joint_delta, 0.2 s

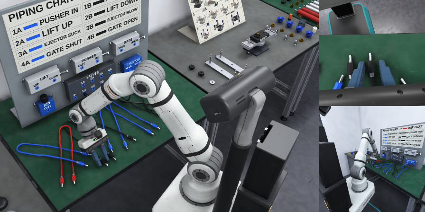R joints -13 30 109 12 68 -163, 443 136 15, -48 9 -87, 19 98 0, 28. Torso joints 351. Base. Camera -219 809 1222, 37 -62 -69, -83 -55 4

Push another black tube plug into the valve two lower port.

R501502501500498498499 B500500500
